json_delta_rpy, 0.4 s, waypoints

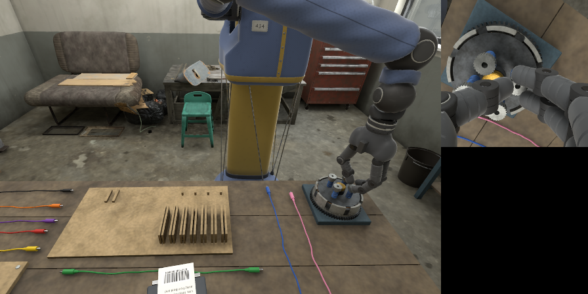R 729 195 124, 0 1 -100, 86 50 1, 1, tips 0 -13 173, 15 6 174, -15 16 177. Base. Camera 1228 -190 579, -82 -1 -57, -2 100 1

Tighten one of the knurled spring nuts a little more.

{"arm": {"position": {"x": 2.0, "y": -4.6, "z": 7.5}, "rotation": {"roll": -0.2, "pitch": -0.2, "yaw": 0.0}, "grip": 0.19, "thumb": {"thumb_x": 0.0, "thumb_y": -13.2, "thumb_z": 3.0}, "index": {"index_x": 0.0, "index_y": 20.4, "index_z": 4.4}, "middle": {"middle_x": 0.0, "middle_y": 8.1, "middle_z": 1.3}}, "base": {"forward": 0.0, "left": -0.1, "turn_left": 0.0}}
